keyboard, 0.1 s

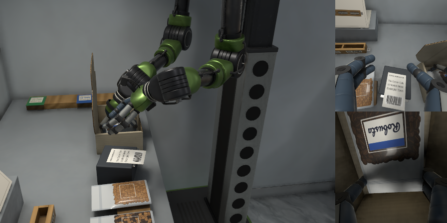R -165 631 1048, 0 100 0, 98 -1 17, 89, tips 0 -54 146, 12 51 146, -12 52 146. L -149 444 822, -76 64 -3, -4 0 100, 65, tips 0 41 145, 12 -41 147, -12 -41 147. Base. Camera 1463, 1 45 89, 100 -3 0

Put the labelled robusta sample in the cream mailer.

R> x14 thumb 0 -15 2 index 0 10 1 middle 0 10 0
